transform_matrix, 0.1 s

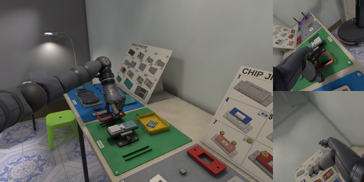R 531 -84 284, 53 85 9, 76 -51 41, 96, tips 15 -12 123, 21 106 124, 4 106 125, -13 107 122, -28 104 102. L 407 622 31, 0 0 -100, -26 97 0, 27, tips 16 -18 107, 16 -76 107, 6 -44 68, -9 -40 60, -21 -40 54. Camera 314 -10 406, 28 88 -38, 95 -30 1
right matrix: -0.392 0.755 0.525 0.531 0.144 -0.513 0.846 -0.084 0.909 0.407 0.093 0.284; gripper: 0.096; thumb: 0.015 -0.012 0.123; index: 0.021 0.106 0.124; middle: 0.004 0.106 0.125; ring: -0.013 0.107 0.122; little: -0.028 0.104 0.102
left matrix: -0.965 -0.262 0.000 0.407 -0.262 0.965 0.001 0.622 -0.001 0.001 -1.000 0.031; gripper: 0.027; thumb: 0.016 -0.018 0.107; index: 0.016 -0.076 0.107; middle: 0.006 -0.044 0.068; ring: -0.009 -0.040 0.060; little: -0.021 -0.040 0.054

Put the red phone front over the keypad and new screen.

right matrix: -0.392 0.756 0.525 0.531 0.144 -0.513 0.846 -0.084 0.909 0.407 0.093 0.284
left matrix: -0.965 -0.261 0.000 0.413 -0.261 0.965 0.000 0.598 0.000 0.000 -1.000 0.057; gripper: 0.012; thumb: 0.016 -0.022 0.106; index: 0.017 -0.072 0.106; middle: 0.006 -0.044 0.066; ring: -0.010 -0.041 0.059; little: -0.021 -0.040 0.053
